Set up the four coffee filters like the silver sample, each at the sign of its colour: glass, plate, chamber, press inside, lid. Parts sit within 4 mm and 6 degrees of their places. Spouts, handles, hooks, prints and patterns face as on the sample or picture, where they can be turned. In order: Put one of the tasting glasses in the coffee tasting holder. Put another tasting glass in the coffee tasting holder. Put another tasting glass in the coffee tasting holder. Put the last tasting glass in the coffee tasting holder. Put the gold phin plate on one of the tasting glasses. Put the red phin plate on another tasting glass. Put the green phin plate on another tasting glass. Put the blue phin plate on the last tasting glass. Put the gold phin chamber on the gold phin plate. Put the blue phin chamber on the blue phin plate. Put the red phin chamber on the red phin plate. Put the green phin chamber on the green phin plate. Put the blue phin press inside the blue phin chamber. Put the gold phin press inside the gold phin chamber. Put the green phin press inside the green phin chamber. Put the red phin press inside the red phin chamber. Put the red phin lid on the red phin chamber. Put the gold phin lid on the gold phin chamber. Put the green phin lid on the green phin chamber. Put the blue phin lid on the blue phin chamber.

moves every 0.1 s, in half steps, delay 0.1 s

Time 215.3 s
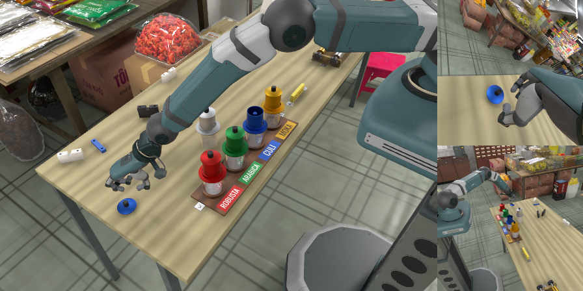C546 R431685383498600500400498493018t517523606i517570608m506544574e530580393

R486518488
R496506495
hold
hold
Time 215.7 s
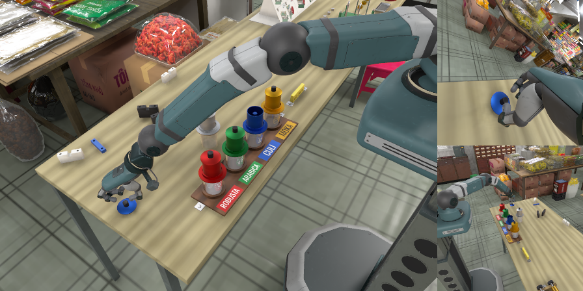C546 R428688381497600500400497492018t517523606i517570608m506544574e529584393

R502514501t501505500i501495500
R502526501
R502524501i501495500
R500512500i500495500
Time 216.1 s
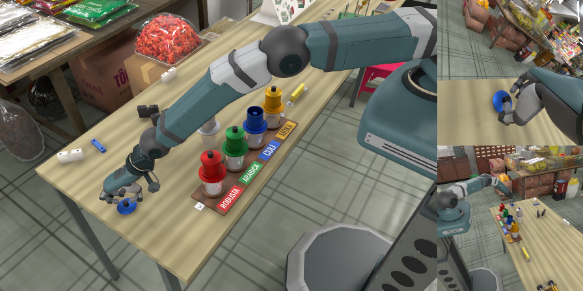C546 R428690381497600500400497492014t517527606i518567608m506544574e529586393

R500504500500500500500t500501500i500495500
R500502500t500502500i500495500
Rt500503500i501495500
Rt500504500i501495500
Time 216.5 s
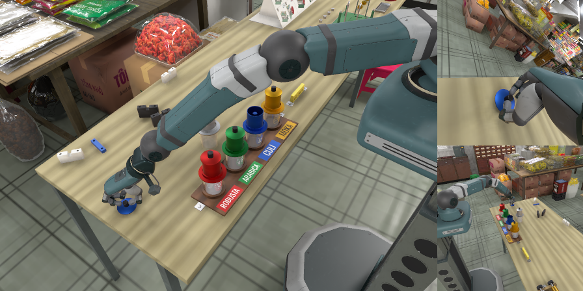C546 R428692381497600500400497492008t517530606i518561608m506544574e529588393

Rt500504500i500495500
Rt500501500i500499500
Rt500501499i500498498m500500499
Rt501502498i501497497m500500497
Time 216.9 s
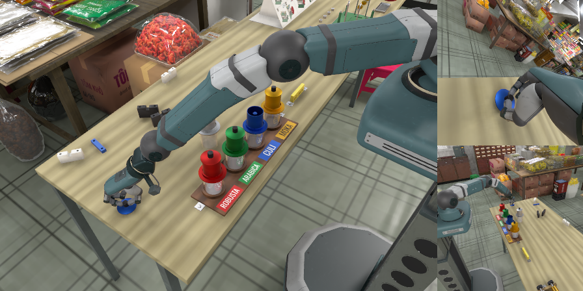C546 R428692381497600500400497492004t517532607i518558608m506544574e529588393

R502496501
R507474504t501503499i501496499m500500497
R514450514500502500500t500503499m500500497
R534432532500506500500m500500497
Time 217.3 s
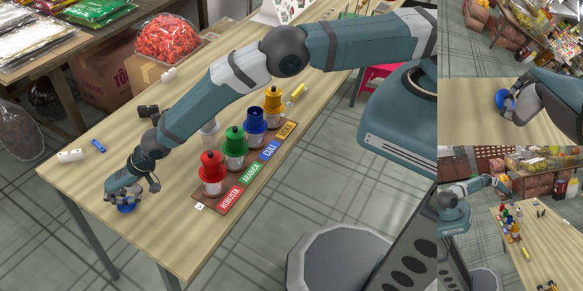C546 R429689381497600500400497492003t518533606i519558608m506544571e529586393

R555428551500508500500i500495498m500500497
R567428562500510500500
R573434563501510498500m500500497
R577438565499510497500
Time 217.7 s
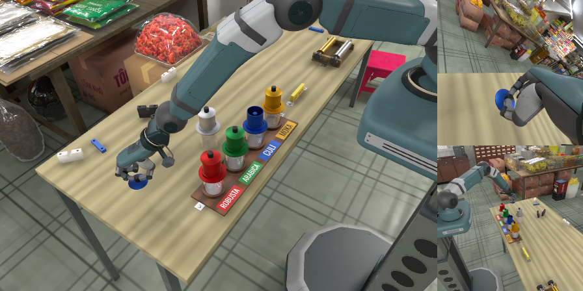C546 R442673393496600500400496499003t518533607i518558609m506544567e534558398

R579442565499512497500
R583444567501512498500
R584446565501512498500
R588450563501512498500
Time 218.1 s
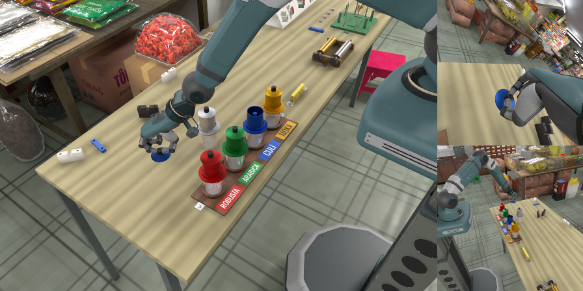C546 R458662406496600500400496507003t518533607i518558609m506544565e543540404

R590452563501514498500
R592454561501514498500
R593458559499514497500
R595462559499514497500
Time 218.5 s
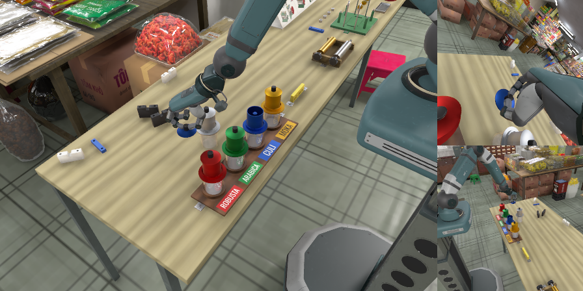C546 R477652418496600500401496517003t518533607i518558609m506544565e555526409

R598464558501516498500
R602468556500516500500
R605472555501518498500
R607482552499518497500
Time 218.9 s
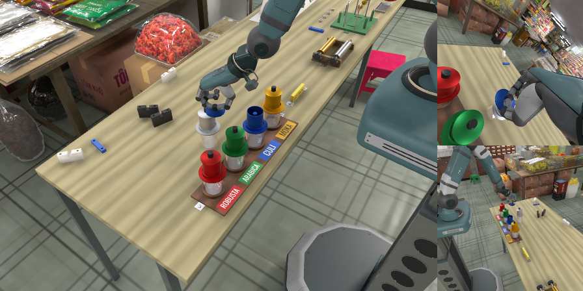C546 R497645428496600501404496528003t518533607i518558609m506544565e568516412

R607492549499520497500
R598514544500518500500
R585534538501516498500
R557544526501512498500
